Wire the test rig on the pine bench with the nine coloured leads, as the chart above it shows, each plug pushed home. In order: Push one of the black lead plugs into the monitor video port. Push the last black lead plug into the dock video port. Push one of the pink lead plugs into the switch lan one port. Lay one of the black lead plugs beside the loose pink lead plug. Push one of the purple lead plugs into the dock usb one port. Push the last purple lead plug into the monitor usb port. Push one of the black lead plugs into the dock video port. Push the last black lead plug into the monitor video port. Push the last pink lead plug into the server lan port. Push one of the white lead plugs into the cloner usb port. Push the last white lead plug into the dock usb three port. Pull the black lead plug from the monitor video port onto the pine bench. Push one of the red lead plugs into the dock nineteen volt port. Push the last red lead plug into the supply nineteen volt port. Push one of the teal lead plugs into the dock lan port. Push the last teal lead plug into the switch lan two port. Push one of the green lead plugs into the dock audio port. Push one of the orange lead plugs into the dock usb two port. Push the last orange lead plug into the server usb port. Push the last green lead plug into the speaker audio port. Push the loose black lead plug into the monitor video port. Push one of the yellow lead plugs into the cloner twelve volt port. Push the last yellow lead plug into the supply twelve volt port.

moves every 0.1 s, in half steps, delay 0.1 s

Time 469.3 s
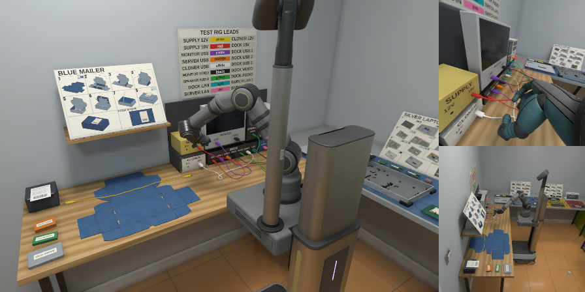C523 R469641568475582552590500544018t513518590i514560591m506537563e515563498

B499580501
B500580501
B500578500
B500576501
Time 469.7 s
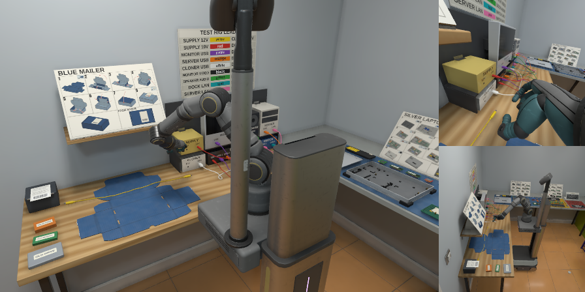C523 R442641551475582552590500544018t513518590i514560591m506537563e487563481

B499574501
B499571501
B500567500
B500562500
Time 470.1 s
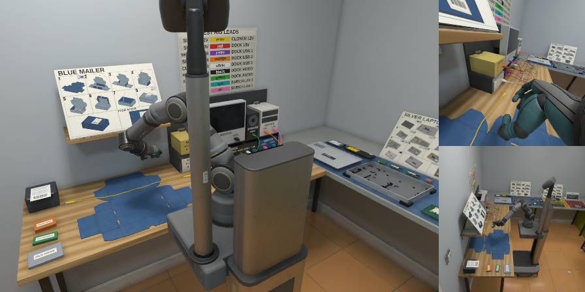C523 R416641536475582552590499545018t513518590i514560591m506537563e463563466

B500558500
B500553501
B500548501
B500542500
